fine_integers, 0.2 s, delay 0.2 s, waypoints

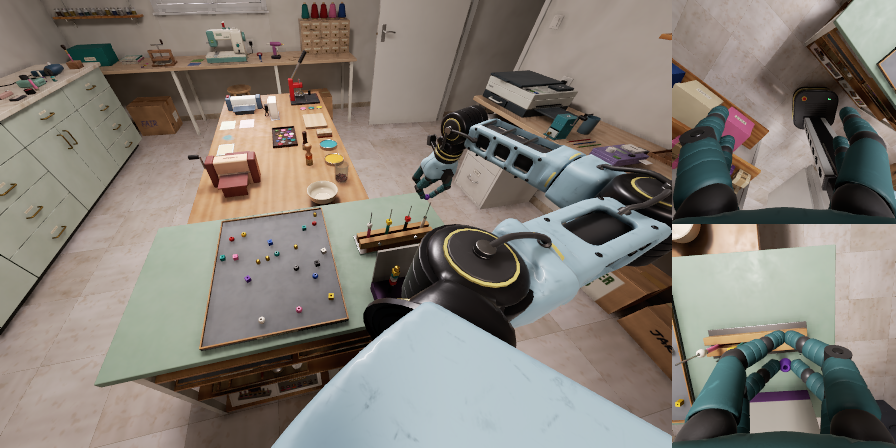R 211 -671 188, 18 -18 -97, -72 -70 -1, 0, tips 19 -5 131, 19 7 131, -19 15 131, -19 -12 131. L 402 318 359, 0 0 -100, 0 -100 0, 112, tips 19 66 131, 19 -66 131, -19 -66 131, -19 66 131. Base. Head -54 46. Camera 98 -66 620, 40 -57 -72, -81 -58 0
21147,-67075,18756,27831,-11781,3692,0,1858,-548,13076,1857,741,13064,-1857,1505,13098,-1857,-1175,13112,40185,31796,35931,-31410,-2,41,11170,1856,6609,13105,1857,-6605,13106,-1857,-6605,13106,-1857,6613,13102,0,0,0,-9495,8009

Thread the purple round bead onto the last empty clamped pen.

19045,-68224,17995,28297,-10719,3668,0,1858,-290,12962,1857,279,12901,-1857,953,12989,-1857,-682,12957,40217,31836,35926,-31411,1,27,11170,1856,6609,13105,1857,-6605,13106,-1857,-6605,13106,-1857,6613,13102,21,-15,6,-9490,8008
